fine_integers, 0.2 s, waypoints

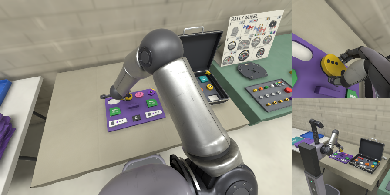R 513 11 99, 0 0 -100, 95 -31 0, 39, tips 12 12 104, 20 64 106, 5 64 105, -8 36 47. Base. Head -14 57. Camera 119 -18 662, 52 -13 -84, -25 -97 0
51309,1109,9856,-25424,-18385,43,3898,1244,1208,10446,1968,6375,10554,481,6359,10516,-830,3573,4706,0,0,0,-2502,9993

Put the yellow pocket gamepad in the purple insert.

54012,7909,8191,-22887,-21522,-93,2443,1362,3013,10140,1892,5456,10426,544,5588,10249,-827,3529,4740,2,6,-1,-2506,9989
